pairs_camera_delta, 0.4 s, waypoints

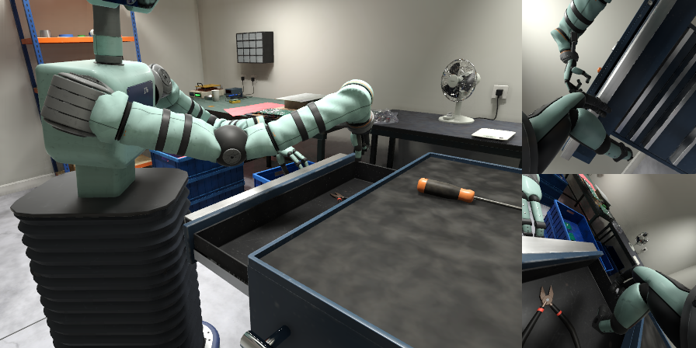R 263 -41 896, 17 91 39, 44 -42 79, 16, tips 15 20 90, 14 59 91, 5 37 62. L 106 0 1051, 43 90 11, -56 17 81, 65, tips 13 -1 105, 17 -78 106, 3 -79 105. Camera 1261, -3 -94 -35

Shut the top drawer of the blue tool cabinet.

R: position x=+6 y=-53 z=-16 rotation rx=+4.1 ry=+3.9 rz=-10.8 grip=-1 thumb thumb_x=+0 thumb_y=+0 thumb_z=+0 index index_x=-1 index_y=+1 index_z=+0 middle middle_x=+0 middle_y=+0 middle_z=-1 | L: position x=+3 y=+1 z=-3 rotation rx=+0.0 ry=+0.0 rz=+0.0 grip=+6 thumb thumb_x=+0 thumb_y=+3 thumb_z=-1 index index_x=+1 index_y=-3 index_z=-1 middle middle_x=+0 middle_y=-1 middle_z=+0
